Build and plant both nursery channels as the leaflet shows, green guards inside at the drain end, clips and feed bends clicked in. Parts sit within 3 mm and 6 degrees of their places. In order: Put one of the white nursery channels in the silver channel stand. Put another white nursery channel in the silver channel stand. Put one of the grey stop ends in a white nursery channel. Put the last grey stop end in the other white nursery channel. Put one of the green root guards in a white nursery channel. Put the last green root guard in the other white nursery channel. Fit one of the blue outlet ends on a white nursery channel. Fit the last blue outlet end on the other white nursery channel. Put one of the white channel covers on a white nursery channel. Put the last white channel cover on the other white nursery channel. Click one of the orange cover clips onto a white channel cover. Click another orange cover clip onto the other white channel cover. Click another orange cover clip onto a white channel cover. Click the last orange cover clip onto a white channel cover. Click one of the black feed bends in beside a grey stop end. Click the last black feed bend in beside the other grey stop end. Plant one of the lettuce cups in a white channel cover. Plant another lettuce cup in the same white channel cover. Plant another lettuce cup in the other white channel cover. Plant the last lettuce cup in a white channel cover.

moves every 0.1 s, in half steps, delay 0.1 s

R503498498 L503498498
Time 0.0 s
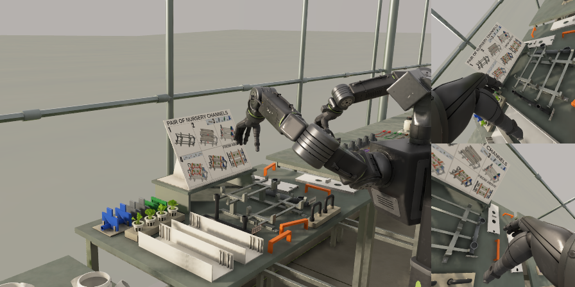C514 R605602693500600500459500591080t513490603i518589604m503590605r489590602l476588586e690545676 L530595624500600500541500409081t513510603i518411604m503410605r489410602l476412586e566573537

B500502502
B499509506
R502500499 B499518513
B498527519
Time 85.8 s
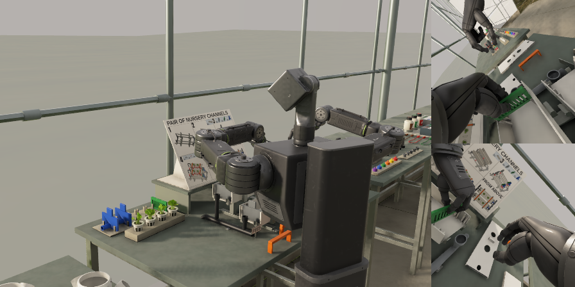C514 R589625743489599508423486562019t512523605i520556605m505556605r492534555l482533549e667600677 L556641722504600508439508421000t512468604i520457606m504456605r491464547l482465543e494600642

hold
hold
L497508499495500496500
L494518501493500492500
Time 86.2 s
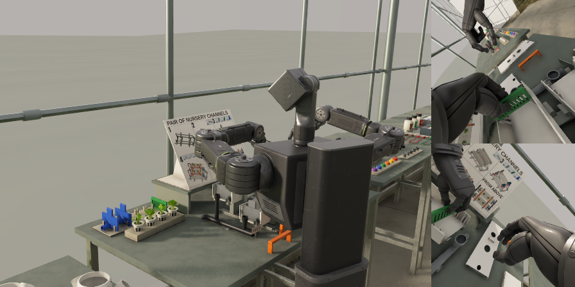C514 R589625743489599508423486562019t512523605i520556605m505556605r492534555l482533549e667600677 L556641722504600507439508421000t512468604i520457606m504456605r491464547l482465543e494600642

L494530501493500492500
L496536500494500494500
L496542498t502485494m501505497
L498542497
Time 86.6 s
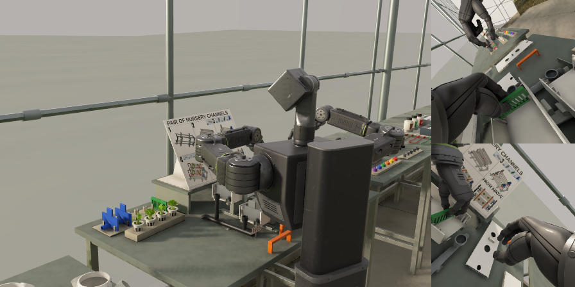C514 R589625743489599508423486562019t512523605i520556605m505556605r492534555l482533549e667600677 L556646722508600503439507421000t512468604i520457606m504456605r491464547l482465543e494604642

L498530497
hold
hold
hold
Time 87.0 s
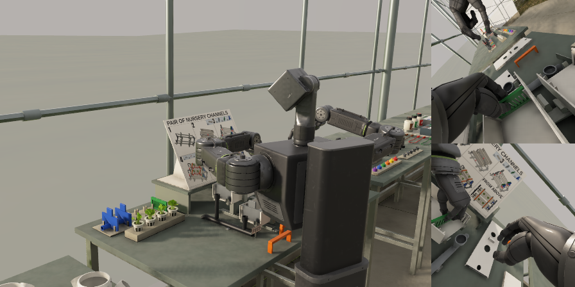C514 R589625743489599508423486562019t512523605i520556605m505556605r492534555l482533549e667600677 L556651722508600503440507421000t512468604i520456606m506455605r491464547l482465543e494607642

hold
Lt501493498i499505499m499503499
L498498497501500502500t501500500i500501500m500501500
Lt500501500i500499500m500499500
Lt500501500i499499500m500498500
Lt500502499i500496500m500498499
Lt500502500i500496500m500497500
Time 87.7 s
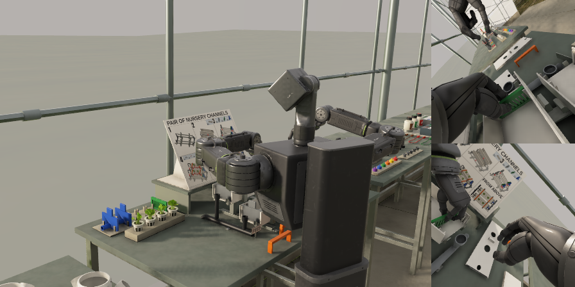C514 R589625743489599508423486562019t512523605i520556605m505556605r492534555l482533549e667600677 L556651722507600503439507421003t513470604i520455606m506453605r491464547l482465543e494607642

Lt500509500i500487498m500492500r500500502l500500501
Lt500507500i501486497r500501503l501502503
Lt500504500i500490498r500502506l501502504
Li500498500l500501502
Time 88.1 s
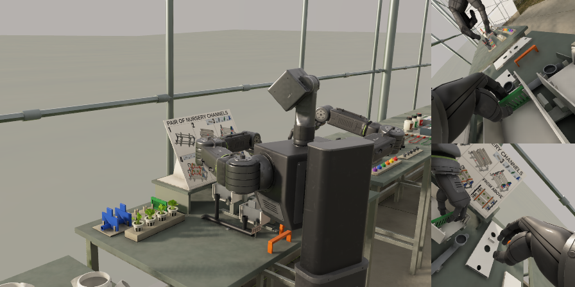C514 R589625743489599508423486562019t512523605i520556605m505556605r492534555l482533549e667600677 L555651722507600503439507421017t513476604i520446605m506447605r491465549l482466544e494607642

L501484497t500501500i500501501m499498500r500500503l500500501
Re498500501 L500462496r500500502l500500501e503476501
L496432493e500460500
L489406485r500500502l500500501e489444493
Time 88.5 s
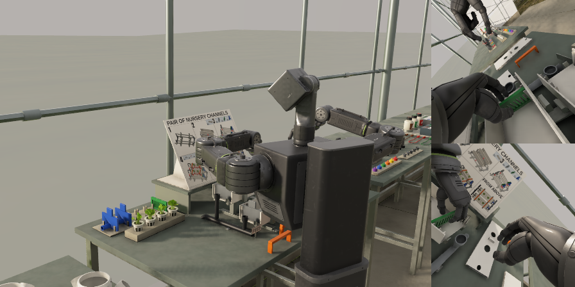C514 R589625743489599508423486562019t512523605i520556605m505556605r492534555l482533549e667600677 L555649722507600503439507421021t513478604i520443605m505444605r491466554l482467547e494606642

L474398467l500500501e468444484
L450408441l501500501
L425430414l501500501
L400448396498502501500l501500501
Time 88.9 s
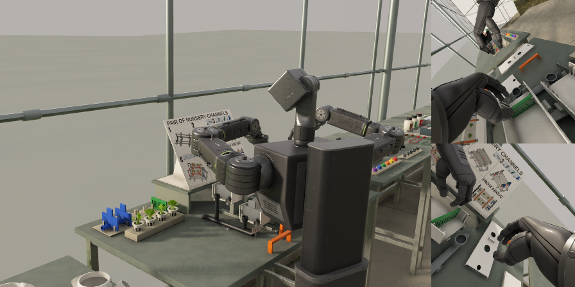C514 R589625743489599508423486562019t512523605i520556605m505556605r492534555l482533549e667600677 L552634718507600504440507421022t513478604i520443605m505443605r491466555l482467548e489596639

L384460387l500500501e381482410
L375464388497502502500l500500501e385488398
L367466394497502502500e395494390
L361466405e411498390
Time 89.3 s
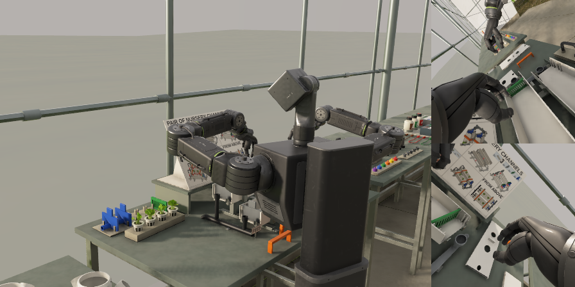C514 R589625743489599508423486562019t512523605i520556605m505556605r492534555l482533549e667600677 L534626701507600504439507421022t513478604i520443605m505443605r491466556l482467550e468592625

L352466417498504504500
L346466430
L341464442498504504500
L338464455
